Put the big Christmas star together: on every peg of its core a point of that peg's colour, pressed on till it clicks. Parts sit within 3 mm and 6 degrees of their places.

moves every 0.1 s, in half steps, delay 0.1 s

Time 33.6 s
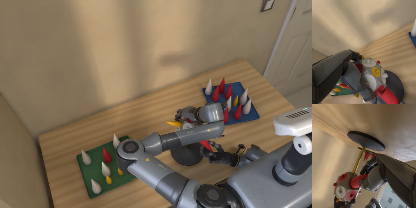C551 R556780414439428532423564496017t516530623i525560624m506565625r486542556e667761345 L535751424500600500570499429096t517518620i529394623m506394624r483399622e477698355

R494492504 Li499529504
R492492504 Li499529504
R492492504t502519494i500494498m500486494 Li499529504
R490488505t503522493i500493498m500485493 Li499529504
R487486506t503525491i499492497m500484492 Li499529504
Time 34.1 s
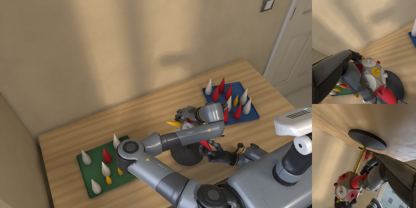C551 R555779415438428532423564496017t517529623i525560624m506565624r486542556e667761346 L535751424500600500570499429096t516518620i529394623m506394624r483399622e476698355

R485482507t503527490i499491497m500483492 Lt498481503i499529504
R498500499500500500500 L498500499500500500500i499529504
Rt503528490i499490497m500486495 Li499529504
R498500499500500500500i499490496 Li499529504
Li499529504
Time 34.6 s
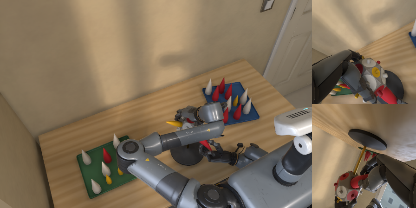C551 R555779415439428532423564496016t517530623i525559624m506565625r486542556e667761346 L535751424501600499570499429096t516518620i529394623m506394624r483399622e476698355

Li499529504
Li499529504
R498500499 Li499529504
R501502498 Li499529504
R503504497 Li499529504
Li499529504
Li499529504
Li499529504
Li499529504
Rt503523492i499492497m500487495 Li499529504
Rt501510497i500496499m500494498 Li499529504
Rt500499500i500501500m500501500 Li499529504
R511512493498500495500t500499500i500501500m500501500 Li499529504
R527524484492500487500t500499500i500502500m500502500 Li499529504
R550532473486498474500t500498500i500502500m500503500 Li499529504
